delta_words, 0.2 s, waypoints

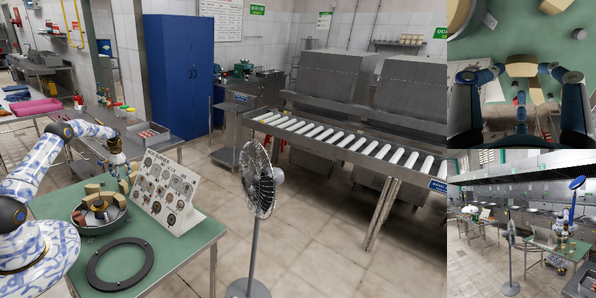R -555 774 1209, 0 100 0, -22 0 98, 64, tips 0 -40 147, 34 20 147, -35 20 146. Base. Camera 880, 1 44 90, 100 -3 0

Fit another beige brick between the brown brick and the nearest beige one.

R left 1 down 10 near 1 open 1t500500500i500500500m500500500 B500500500
